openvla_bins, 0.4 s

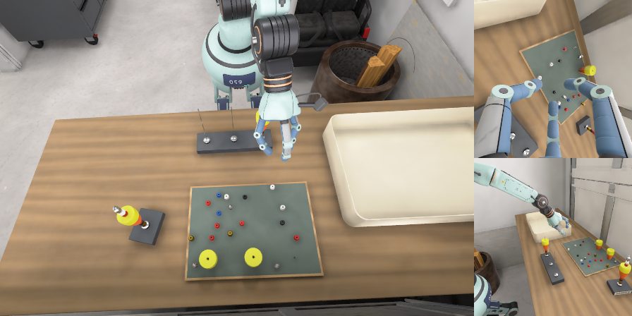R 109 -19 579, 13 87 47, -79 38 -48, 42, tips 0 -29 146, 25 15 146, -25 15 146. Base. Camera 689, -4 -46 -89

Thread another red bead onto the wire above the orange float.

146 200 132 138 124 126 63 128 129 128 127 127 128 129 127 128 128 128 128
